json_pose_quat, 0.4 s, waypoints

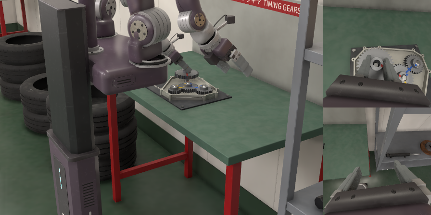R 277 -345 336, 67 -12 -73, 3 -98 19, 94. L 560 352 90, 66 -18 -73, -26 -97 0, 37. Base. Camera -604 -1395 797, 46 79 -40, 86 -51 -1
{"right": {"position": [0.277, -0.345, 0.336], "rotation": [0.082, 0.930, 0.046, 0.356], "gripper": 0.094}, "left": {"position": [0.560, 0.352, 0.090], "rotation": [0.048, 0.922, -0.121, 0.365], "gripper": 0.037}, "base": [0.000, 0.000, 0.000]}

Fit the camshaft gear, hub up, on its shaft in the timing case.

{"right": {"rotation": [0.081, 0.930, 0.046, 0.356]}, "left": {"position": [0.559, 0.352, 0.083], "rotation": [0.048, 0.921, -0.121, 0.367], "gripper": 0.026}}
